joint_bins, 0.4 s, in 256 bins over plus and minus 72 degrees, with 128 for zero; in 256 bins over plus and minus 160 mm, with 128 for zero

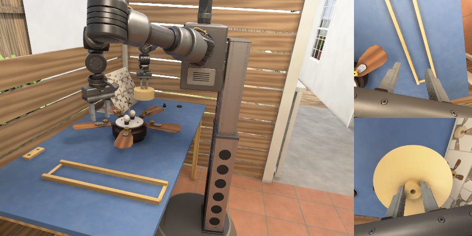R joints 90 69 -114 92 -66 -1 10, 439 -548 935, 0 0 -100, 97 23 0, 29. L joints 114 52 -120 125 -73 5 -61, 425 349 1067, 0 0 -100, 65 76 0, 48. Torso joints 843. Base. Camera 80 1183 1436, 5 -92 -39, -100 -8 6

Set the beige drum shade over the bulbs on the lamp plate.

130 112 136 142 118 126 158 42 128 128 128 128 128 128 128 112 128 128 128 128
